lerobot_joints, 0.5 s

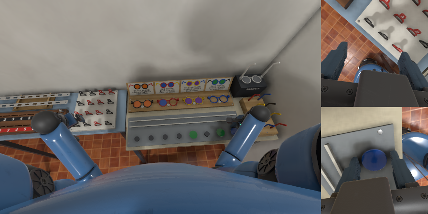R joints 42 -2 108 0 -106 48, 331 -440 21, 0 0 -100, -100 -1 0, 57. L joints 33 -8 136 0 -106 -1, 369 399 155, 32 20 -93, 53 -85 0, 94. Torso joints 700. Base. Camera 95 -4 801, 47 -3 -88, -6 -100 0
{"right_j1.pos": 41.6, "right_j2.pos": -2.5, "right_j3.pos": 108.3, "right_j4.pos": -0.2, "right_j5.pos": -105.7, "right_j6.pos": 47.8, "right_grip.pos": 60, "left_j1.pos": 32.5, "left_j2.pos": -8.0, "left_j3.pos": 136.5, "left_j4.pos": 0.2, "left_j5.pos": -106.2, "left_j6.pos": -0.5, "left_grip.pos": 100, "t1.pos": 699.7, "forward.pos": 0.0, "left.pos": 0.0, "turn_left.pos": 0.0}

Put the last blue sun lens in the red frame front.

{"right_j1.pos": 41.6, "right_j2.pos": -2.5, "right_j3.pos": 108.4, "right_j4.pos": -0.2, "right_j5.pos": -105.8, "right_j6.pos": 47.9, "right_grip.pos": 43, "left_j1.pos": 32.5, "left_j2.pos": -8.0, "left_j3.pos": 136.5, "left_j4.pos": 0.2, "left_j5.pos": -106.2, "left_j6.pos": -0.5, "left_grip.pos": 100, "t1.pos": 699.7, "forward.pos": -0.1, "left.pos": 0.1, "turn_left.pos": 0.0}
